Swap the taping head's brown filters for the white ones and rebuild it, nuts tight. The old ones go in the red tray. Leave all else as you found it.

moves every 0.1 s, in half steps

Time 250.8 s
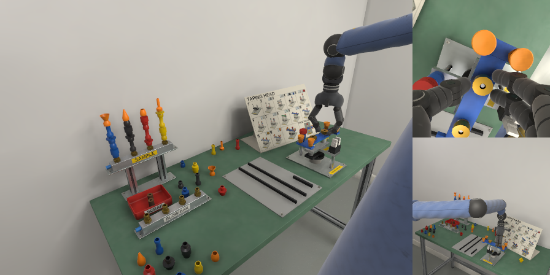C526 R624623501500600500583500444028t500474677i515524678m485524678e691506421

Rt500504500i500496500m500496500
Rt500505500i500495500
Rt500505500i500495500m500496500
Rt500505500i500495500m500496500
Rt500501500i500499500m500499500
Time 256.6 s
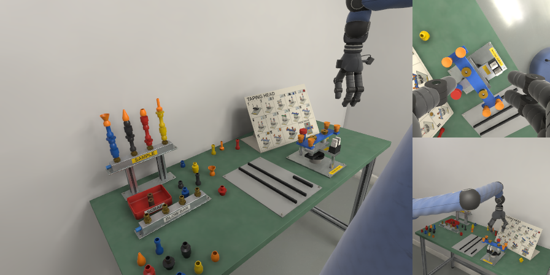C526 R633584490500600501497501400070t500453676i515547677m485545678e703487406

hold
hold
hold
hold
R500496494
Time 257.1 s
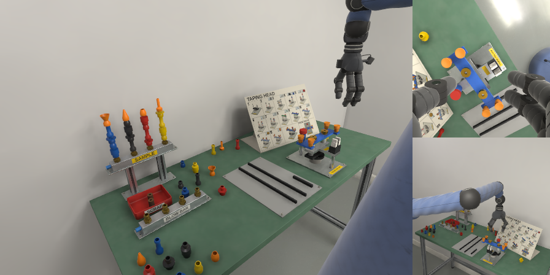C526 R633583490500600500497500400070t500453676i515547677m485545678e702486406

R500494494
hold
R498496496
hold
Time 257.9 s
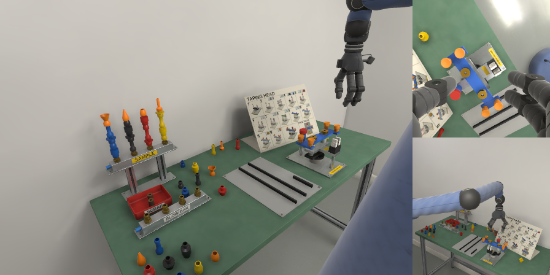C526 R633583489500600500497500400070t500453676i515547677m485545678e703487405

hold
hold
hold
hold
hold
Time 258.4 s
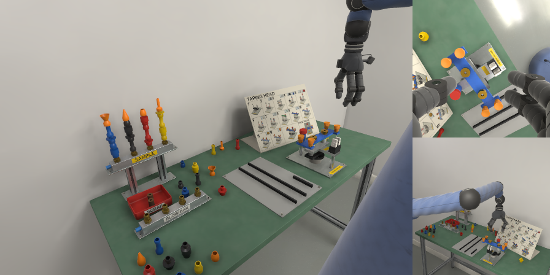C526 R633583489500600500497500400070t500453676i515547677m485545678e703487406

done
